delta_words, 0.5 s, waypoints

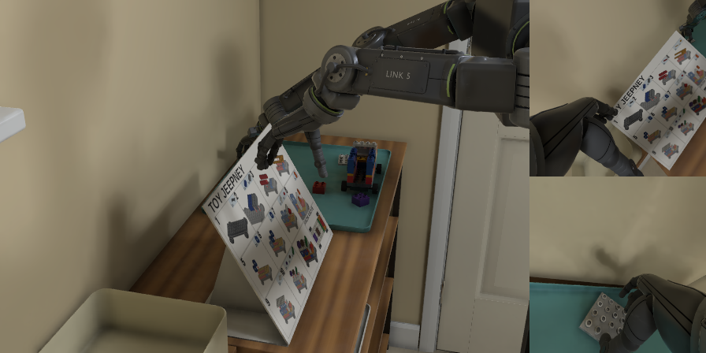R -54 761 1753, -10 99 -8, -59 1 81, 40, tips 13 3 97, 13 76 99, 5 36 62, -8 34 55, -18 33 50. L 44 451 1036, 0 100 0, 88 0 -48, 81, tips 13 10 103, 18 -89 104, 3 -90 105, -11 -90 102, -24 -88 86. Base. Camera 1570, 0 41 91, 100 1 0

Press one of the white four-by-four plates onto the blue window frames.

R right 1 down 4 away 2 tipaway 1 close 1t500500500i500500500m500500501r500500501l501500499 L away 1 B500501500
